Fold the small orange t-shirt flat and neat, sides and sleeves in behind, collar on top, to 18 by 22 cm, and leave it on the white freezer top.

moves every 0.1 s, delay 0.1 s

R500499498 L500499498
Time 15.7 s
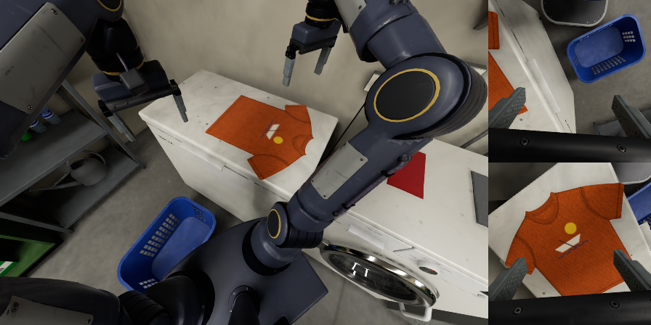C556 R542566367500600500413500450110e556532294 L451568319500600500413500450110e432529245 E470556

L500499498497500498500
L501500497493500496500
R499499499 L501500496490500494500
L501499495488500493500
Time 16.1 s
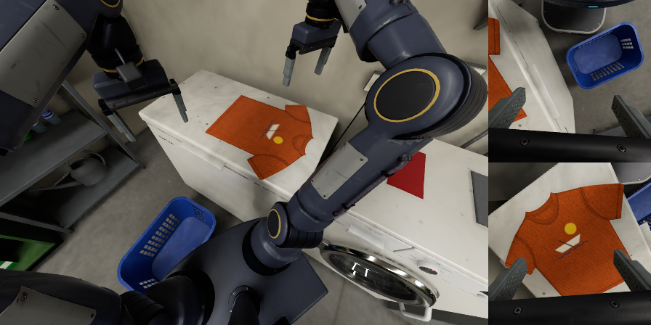C556 R542566367500600500413500450110e556532294 L451568318505599491413500450110e432531249 E470556

L501500496490500494500e510504515
L501500497494500496500e519500506
hold
hold
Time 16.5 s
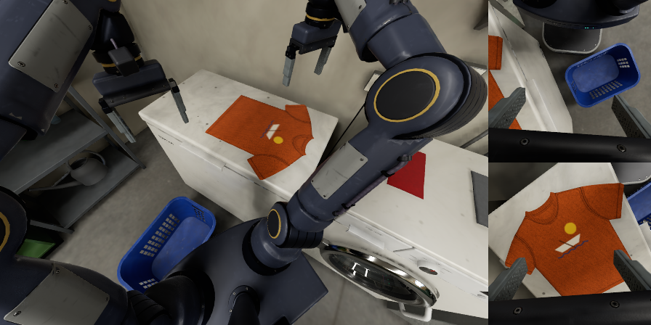C556 R542566367500600500413500450110e556532294 L452568317511598481413500450110e437531253 E470556

hold
hold
hold
L499499497
hold
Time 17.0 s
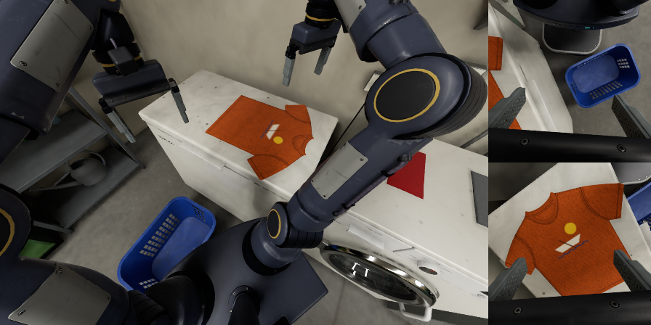C556 R542566367500600500413500450110e556532294 L452568317511598481413500450110e437531253 E470556

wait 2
E499498
E489481
E471452
E452419
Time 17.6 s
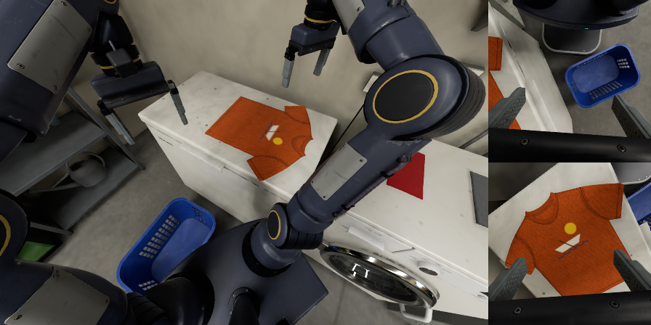C554 R539567367500600500414500448110e555533294 L450569315512598481414500448110e437532251 E469554

E438395
E434389
E442402
E461434
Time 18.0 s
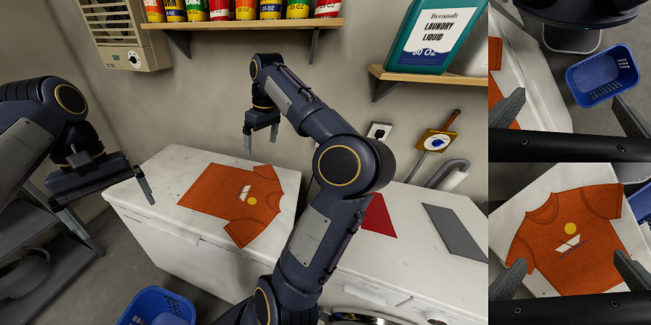C530 R504577367500600500430500429110e537543301 L430579295516598485430500429110e433542229 E454530

hold
hold
hold
hold
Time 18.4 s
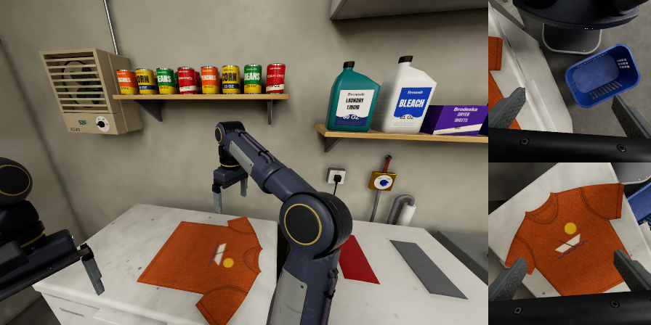C520 R490581366500600500437500422110e529547303 L423584287517598486437500422110e433546222 E448520

hold
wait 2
B500499494
B500498481
B500497465
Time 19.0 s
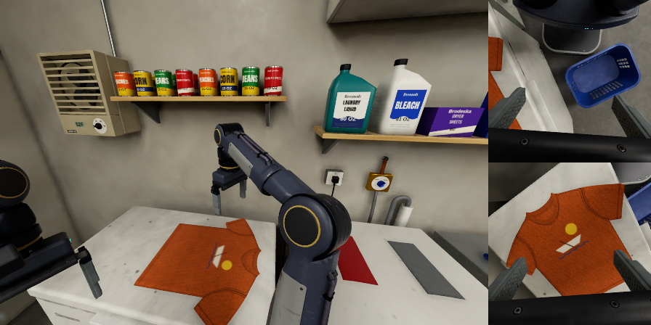C520 R490581366500600500437500422110e529547304 L423584287517598486437500422110e433546222 E448520

B500495450
B500494440
B500493433
B499492428
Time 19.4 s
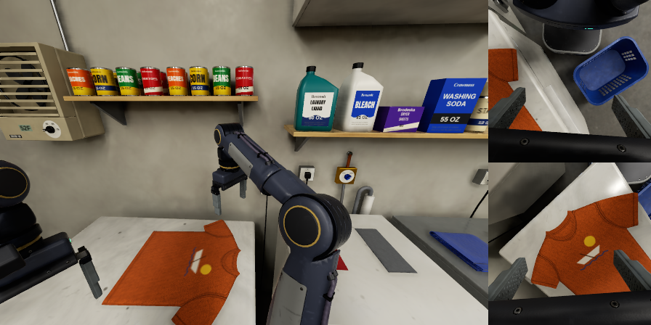C520 R490581366500600500437500422110e529547303 L423584287517598486437500422110e433546222 E448520

B499492429
B500493433
B500494441
B500496454
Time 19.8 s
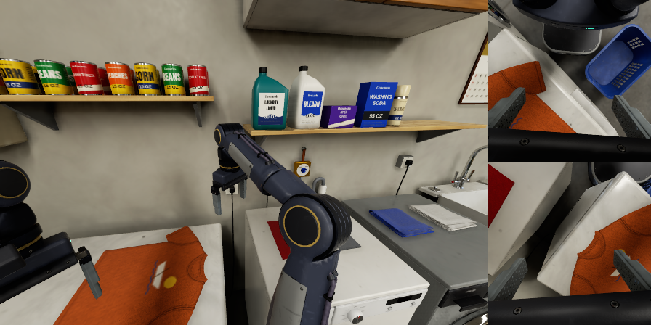C520 R490581366500600500437500422110e529547303 L423584287517598486437500422110e433546222 E448520

B500497468
B500498483
B500499494
B500500498
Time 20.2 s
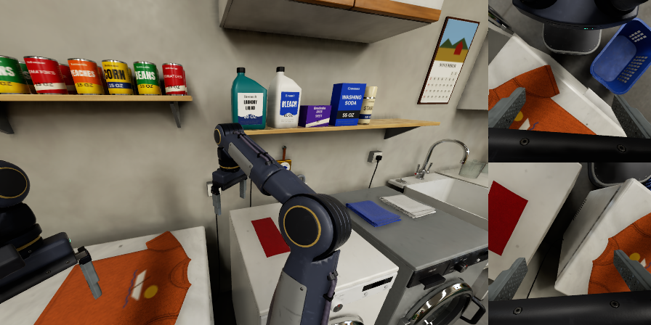C520 R490581366500600500437500422110e529547303 L423584287517598486437500422110e433546222 E448520

hold
B500500499
B501500498
B501501496
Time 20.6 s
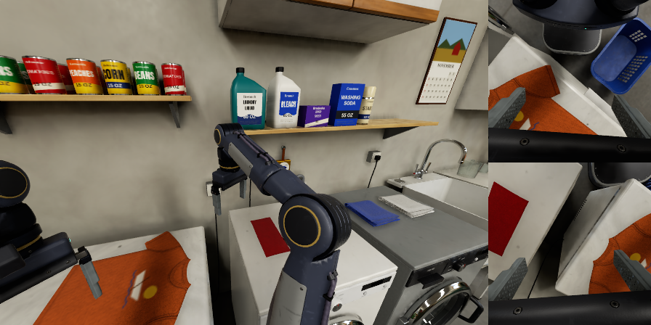C520 R490581366500600500437500422110e529547304 L423584287517598486437500422110e433546222 E448520

B501501495
B501501493
B501500492
B502500490
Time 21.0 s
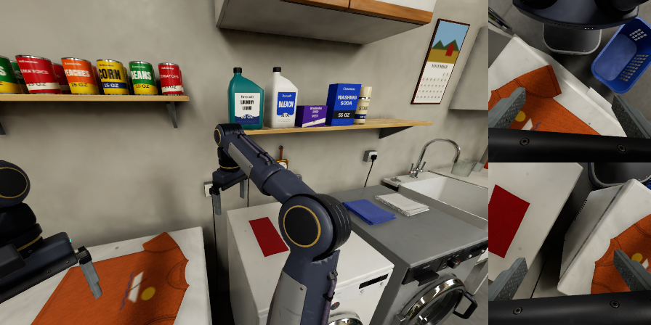C520 R490581366500600500437500422110e529547304 L423584287517598486437500422110e433546222 E448520

B502500489
B502501487
B502501486
B503501485
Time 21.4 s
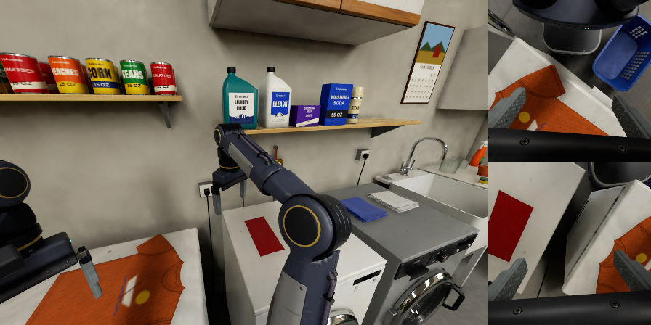C520 R490581366500600500437500422110e529547304 L423584287517598486437500422110e433546222 E448520

B503501485
B503501484
B503501483
B503501482
